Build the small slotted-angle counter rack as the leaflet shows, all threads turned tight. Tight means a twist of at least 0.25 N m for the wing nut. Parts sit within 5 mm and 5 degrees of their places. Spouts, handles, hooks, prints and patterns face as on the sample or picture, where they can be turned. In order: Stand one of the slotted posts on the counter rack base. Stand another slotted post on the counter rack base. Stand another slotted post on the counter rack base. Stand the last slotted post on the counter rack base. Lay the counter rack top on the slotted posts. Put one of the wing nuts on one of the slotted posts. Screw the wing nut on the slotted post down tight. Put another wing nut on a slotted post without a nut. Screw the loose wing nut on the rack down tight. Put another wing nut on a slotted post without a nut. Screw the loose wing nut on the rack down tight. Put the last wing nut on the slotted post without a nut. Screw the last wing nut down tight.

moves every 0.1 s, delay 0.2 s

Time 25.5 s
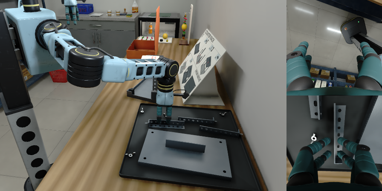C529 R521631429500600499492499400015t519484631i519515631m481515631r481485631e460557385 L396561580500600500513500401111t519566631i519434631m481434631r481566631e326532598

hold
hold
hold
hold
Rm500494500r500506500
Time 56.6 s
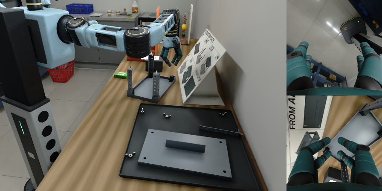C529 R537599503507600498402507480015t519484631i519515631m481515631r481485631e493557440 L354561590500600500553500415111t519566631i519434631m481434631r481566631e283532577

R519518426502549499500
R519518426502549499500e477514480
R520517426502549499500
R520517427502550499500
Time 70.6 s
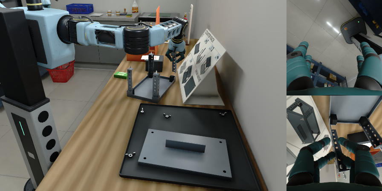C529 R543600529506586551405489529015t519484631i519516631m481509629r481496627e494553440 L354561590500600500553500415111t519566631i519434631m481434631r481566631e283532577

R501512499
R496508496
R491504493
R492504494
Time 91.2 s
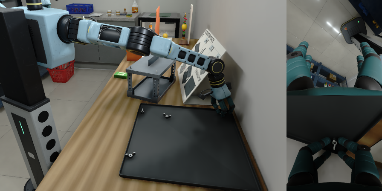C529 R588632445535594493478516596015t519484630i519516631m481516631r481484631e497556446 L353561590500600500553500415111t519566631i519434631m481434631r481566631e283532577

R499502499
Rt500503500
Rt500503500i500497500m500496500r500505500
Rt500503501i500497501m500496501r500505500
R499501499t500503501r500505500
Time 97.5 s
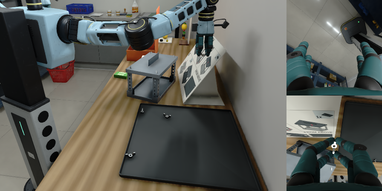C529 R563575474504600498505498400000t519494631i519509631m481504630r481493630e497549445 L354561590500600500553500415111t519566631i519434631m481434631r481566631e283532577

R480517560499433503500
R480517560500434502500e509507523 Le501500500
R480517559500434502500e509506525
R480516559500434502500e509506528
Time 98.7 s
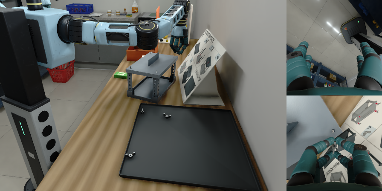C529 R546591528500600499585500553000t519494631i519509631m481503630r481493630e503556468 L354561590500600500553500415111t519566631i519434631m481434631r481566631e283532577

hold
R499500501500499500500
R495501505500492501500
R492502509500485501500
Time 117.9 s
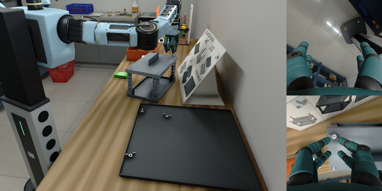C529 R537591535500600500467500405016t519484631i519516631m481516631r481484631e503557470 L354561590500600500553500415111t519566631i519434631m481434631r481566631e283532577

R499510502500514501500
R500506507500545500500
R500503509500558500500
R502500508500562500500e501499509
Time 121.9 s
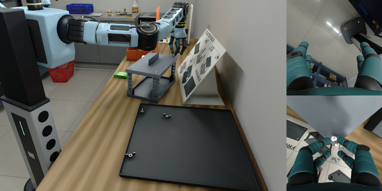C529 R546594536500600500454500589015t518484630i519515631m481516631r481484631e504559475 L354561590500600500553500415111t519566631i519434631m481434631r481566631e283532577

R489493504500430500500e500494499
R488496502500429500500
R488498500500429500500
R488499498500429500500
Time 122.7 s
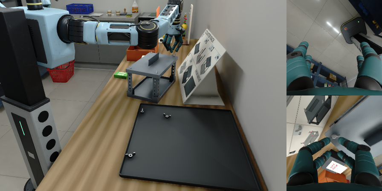C529 R539591538500600500415500447016t518484631i519516631m481516631r481484631e504557474 L354561590500600500553500415111t519566631i519434631m481434631r481566631e283532576

R494502489500429500500
R497507488500429500500
R499512489500434500500
R500513492
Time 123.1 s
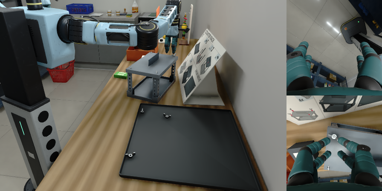C529 R537592535500600500483500402016t518484631i519516631m481516631r481484631e503557469 L354561590500600500553500415111t519566631i519434631m481434631r481566631e283532577

R499511497500488500500
R499507503500522500500
R499503507500546500500
R500500509500560500500
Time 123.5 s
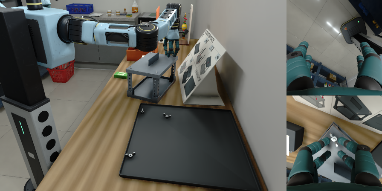C529 R537596533500600500525500403016t518484631i519516631m481516631r481484631e503557466 L354561590500600500553500415111t519566631i519434631m481434631r481566631e283532577

R501499510500565500500
R503499509500566500500
R504499508500566500500
R506499506500566499500
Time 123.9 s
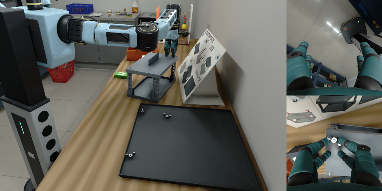C529 R538596536499600500459500409017t518484631i519516631m481516631r481484631e503558469 L354561590500600500553500415111t519566631i519434631m481434631r481566631e283532577

R507499505500562499500t500500501e501497509
R505499503500544500500t500502500i500496499m500497499r500503499e500498506
R502499501500523500500t500505498i500491497m500492497r500508497
R500499500500508500500t500506498i500489497m500491497r500510497
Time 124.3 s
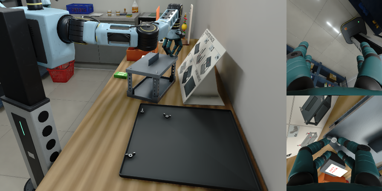C529 R540596538500600500408500461017t518483631i519516631m481516631r481484631e504558473 L354561590500600500553500415111t519566631i519434631m481434631r481566631e283532577

Rt500503499i500495498m500496499r500504499
Ri500497499m500500501r500500501
Ri500499499
R500499499500510500500t501500500i500499500m500503501r500497501
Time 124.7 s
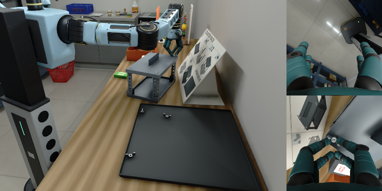C529 R541596538500600500404500473010t518486630i519513630m481509628r481492628e504558473 L354561590500600500553500415111t519566631i519434631m481434631r481566631e283532576

R504499500500529500500t500499500i500499500m500503501r500497501
R506499499500547500500i500500501r500497501
R508499498500556500500m500502501
R508499497500559500500r500498501
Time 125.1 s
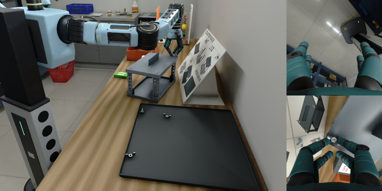C529 R541596538499600500401499485012t519486630i519513631m481511630r481489630e504558474 L354561590500600500553500415111t519566631i519434631m481434631r481566631e283532577

R508500495500560500500
R506500495500550500500m500501500
R503499496500531499500i500500499r500499500
R501499498m500501500
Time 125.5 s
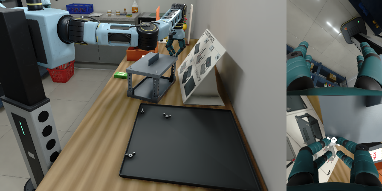C529 R544596538499600500413499550013t518485630i519514631m481513631r481487631e504558475 L354561590500600500553500415111t519566631i519434631m481434631r481566631e283532576

Rt500500501
hold
hold
R501499497500519500500
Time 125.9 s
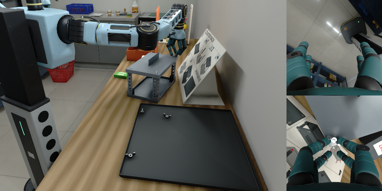C529 R545596537500600500430500571013t518485630i519514631m481514631r481486631e504559475 L354561590500600500553500415111t519566631i519434631m481434631r481566631e283532576

R502499494500539500500
R503500491500554500500
R502500490500558500500
R501499490500559500500
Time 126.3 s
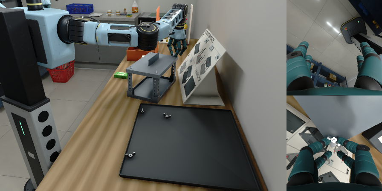C529 R546596537500600500444500583014t518485631i519514631m481514631r481486631e504559475 L354561590500600500553500415111t519566631i519434631m481434631r481566631e283532577

R499499490500556500500
R499499493500540500500
hold
hold
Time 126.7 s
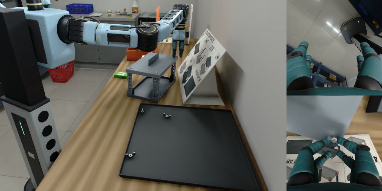C529 R547596534500600500508500600014t518485631i519515631m481514631r481486631e504559472 L354561590500600500553500415111t519566631i519434631m481434631r481566631e283532576

R499499499500502500500
hold
hold
hold
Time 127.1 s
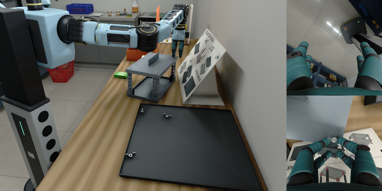C529 R546596533500600500527500596014t518485631i519515631m481514631r481486631e503559472 L354561590500600500553500415111t519566631i519434631m481434631r481566631e283532577

R499497503500477500500
R499495507500454500500
R498492509500436500500i500498500
R496490510501431500500t500499500i500502501m500502501r500498501
R494489509500430500500
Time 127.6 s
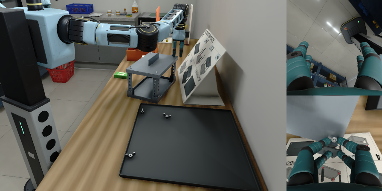C529 R547596534500600500506500600014t518485631i519514631m481514631r481486631e504559473 L354561590500600500553500415111t519566631i519434631m481434631r481566631e283532577

R492489508500430500500r500498500
R491491507500430500500i500501500m500501500
R489494505500429500500
R488496503500429500500
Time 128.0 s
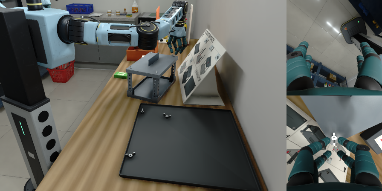C529 R546593537500600500439500579015t518484631i519515631m481515631r481485631e504558476 L354561590500600500553500415111t519566631i519434631m481434631r481566631e283532577

R488498500500429500500e500496494
R488499498500430500500
R489499496500430500500
R490499493501430500500
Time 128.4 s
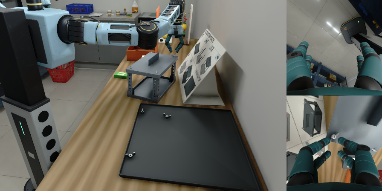C529 R542591539500600500400500508016t518484631i519516631m481516631r481484631e504557475 L354561590500600500553500415111t519566631i519434631m481434631r481566631e283532576

R491499492501429500500
R492500490500429500500
R494502489500430500500
R497508488500430500500
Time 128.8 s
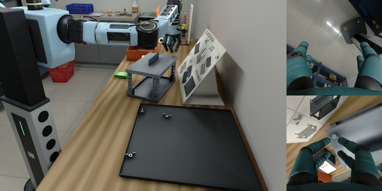C529 R539591537500600500427500432016t518484631i519516631m481516631r481484631e504557471 L354561590500600500553500415111t519566631i519434631m481434631r481566631e283532577

R498513489500434501500
R499514492500458500500
R499511498500488500500
R499506503500522500500
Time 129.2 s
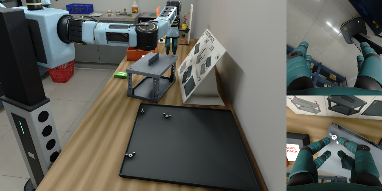C529 R537593533500600500510500400016t518484631i519516631m481516631r481484631e503557467 L353561590500600500553500415111t519566631i519434631m481434631r481566631e283532577

R499502507500546500500
R500500509500559500500
R501499510500564500500
R504499509500566500500
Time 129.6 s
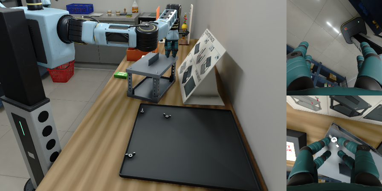C529 R537596534500600500502500400016t518484631i519516631m481516631r481484631e503557467 L354561590500600500553500415111t519566631i519434631m481434631r481566631e283532577

R505499508500566500500
R507499506500566500500e501499511
R507499505500562500500t501500500
R505499503500544500500
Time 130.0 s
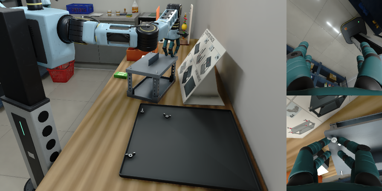C529 R539596537499600500432500426017t518484631i519516631m481516631r481484631e503558471 L354561590500600500553500415111t519566631i519434631m481434631r481566631e283532577

R502499501500524499500
Rt500500499
hold
R499499499500500500500t500501499
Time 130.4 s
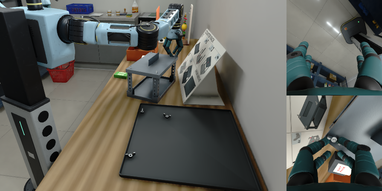C529 R541596538499600500404499472017t519484631i519516631m481516631r481484631e504558473 L354561590500600500553500415111t519566631i519434631m481434631r481566631e283532576

Rt500501500
hold
R500499500500510500500
R503499500500529500500i500499499
R506499499500546500500
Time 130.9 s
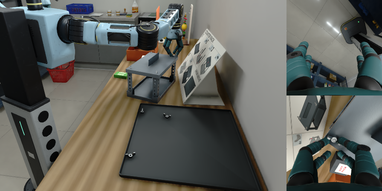C529 R541596538500600500403500476017t519484631i519516631m481516631r481484631e504558473 L354561590500600500553500415111t519566631i519434631m481434631r481566631e283532576

R508500498500556500500
R508500496500559500500i500499500
R508499495500560500500
R506499495500550500500t500501500
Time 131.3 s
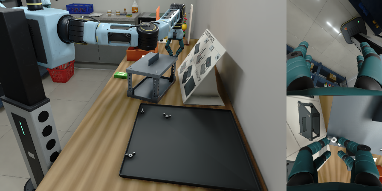C529 R543597538500600500404500527016t519484631i519516631m481516631r481484631e504558474 L354561590500600500553500415111t519566631i519434631m481434631r481566631e283532577

R503499496500531500500
hold
hold
hold
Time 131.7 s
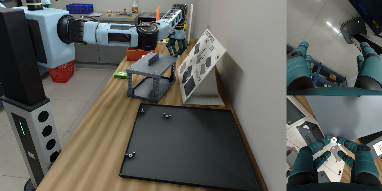C529 R545596537500600501430499572016t519484631i519516631m481516631r481484631e504559475 L354561590500600500553500415111t519566631i519434631m481434631r481566631e283532576

hold
R501499497500519500500
R502499494500538500500
R503500491500553500500
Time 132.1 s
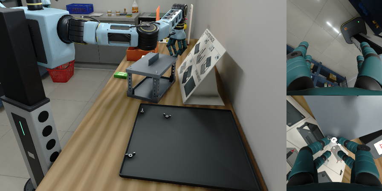C529 R545596537500600500432499573016t519484631i519516631m481516631r481484631e504559475 L354561590500600500553500415111t519566631i519434631m481434631r481566631e283532577

R502500490500557500500
R500499490500558500500
R499499491500555500500
R498499493500539500500i500498500
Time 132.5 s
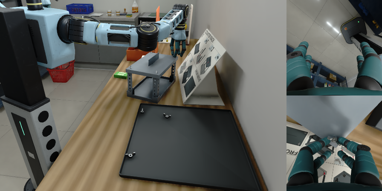C529 R546597535500600500476500597016t518484631i519516631m481516631r481484631e504559473 L354561590500600500553500415111t519566631i519434631m481434631r481566631e283532576

R499499496500521500500
hold
hold
hold
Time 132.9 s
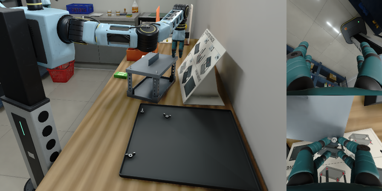C529 R546597533500600500526500597016t518484631i519516631m481516631r481484631e503559471 L354561590500600500553500415111t519566631i519434631m481434631r481566631e283532577

R499497503500477500500
R499494507500454500500
R498492509500436500500i500499499
R496490510500431500500i500501500
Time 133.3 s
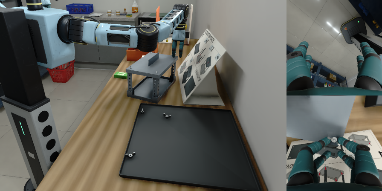C529 R547596533500600500515500599015t519484631i519515631m481516631r481484631e503559472 L354561590500600500553500415111t519566631i519434631m481434631r481566631e283532577

R494489510500430500500e501493510
R492489508500430500500t500499500
R491491507500430500500
R489493505500429500500
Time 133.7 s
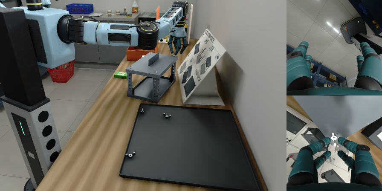C529 R546594536500600500448500585015t519484631i519515631m481516631r481484631e504558475 L354561590500600500553500415111t519566631i519434631m481434631r481566631e283532577

R488496503501429500500
R488498500501429500500
R488499498501430500500
R489499495500430500500
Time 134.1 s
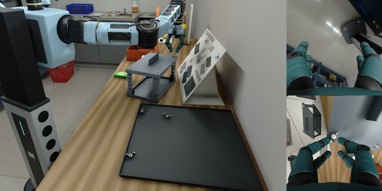C529 R543591539500600500402500519016t519484631i519516631m481516631r481484631e504557476 L354561590500600500553500415111t519566631i519434631m481434631r481566631e283532576

R490499493500430500500
R491500492500430500500
R492501490500430500500
R494502489500429500500
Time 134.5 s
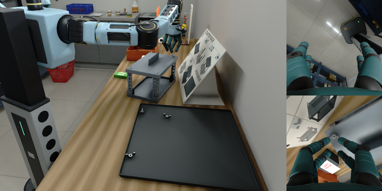C529 R539591537500600500426500432016t519484631i519516631m481516631r481484631e504557473 L354561590500600500553500415111t519566631i519434631m481434631r481566631e283532577

R496507489500429500500
R499512489501434500500
R499514492
R499511497500488500500
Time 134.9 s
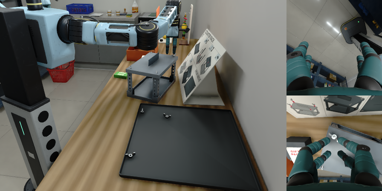C529 R537592534500600500490500401016t519484631i519516631m481516631r481484631e503556468 L354561590500600500553500415111t519566631i519434631m481434631r481566631e283532577

R499506503500522500500
R499503507500546500500
R500500509500559500500
R501499510500564500500
